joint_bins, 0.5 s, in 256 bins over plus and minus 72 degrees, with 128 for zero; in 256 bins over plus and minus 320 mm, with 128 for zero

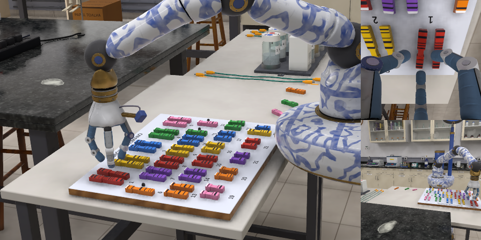R joints -44 57 -22 65 21 62 -38, 563 322 920, 1 0 -100, 50 86 0, 38, tips 0 -27 147, 23 13 147, -23 13 147. Torso joints 578. Base. Camera -135 1454 1506, 38 -85 -35, -92 -39 -5

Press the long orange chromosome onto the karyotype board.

130 118 128 149 128 118 124 72 128 128 128 128 128 128 128 128 128 128 128 128 128
